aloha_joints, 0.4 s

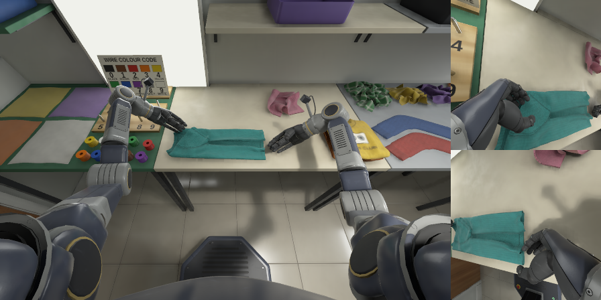R joints 42 47 -45 61 72 -97 41, 510 -196 811, -46 81 -37, 63 0 -78, 33, tips 14 23 124, 21 71 125, 4 71 126, -12 77 121, -28 73 109. L joints 24 56 -19 41 58 -92 27, 605 191 827, -38 -82 -44, -75 0 66, 33, tips 15 -23 125, 21 -71 126, 4 -71 125, -13 -71 122, -27 -74 109. Torso joints 505. Base. Head 0 55. Camera 106 0 1356, 57 0 -82, 0 -100 0
[0.420, 0.970, -0.333, 0.716, 1.005, -1.613, 0.478, 0.34, 0.015, -0.023, 0.125, 0.021, -0.071, 0.126, 0.004, -0.071, 0.125, -0.013, -0.071, 0.122, -0.027, -0.074, 0.109, 0.740, 0.826, -0.779, 1.070, 1.262, -1.701, 0.711, 0.35, 0.014, 0.023, 0.124, 0.021, 0.071, 0.125, 0.004, 0.071, 0.126, -0.012, 0.077, 0.121, -0.028, 0.073, 0.109, 0.505, 0.000, 0.000, 0.000, 0.002, 0.958]

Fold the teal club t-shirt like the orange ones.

[0.488, 0.960, -0.379, 0.845, 1.012, -1.617, 0.409, 0.40, 0.015, -0.020, 0.125, 0.021, -0.074, 0.126, 0.004, -0.074, 0.125, -0.013, -0.074, 0.122, -0.027, -0.076, 0.109, 0.810, 0.832, -0.804, 1.192, 1.244, -1.658, 0.619, 0.40, 0.015, 0.020, 0.124, 0.021, 0.074, 0.125, 0.004, 0.074, 0.126, -0.012, 0.075, 0.122, -0.028, 0.076, 0.109, 0.505, 0.000, 0.000, 0.000, 0.002, 0.957]
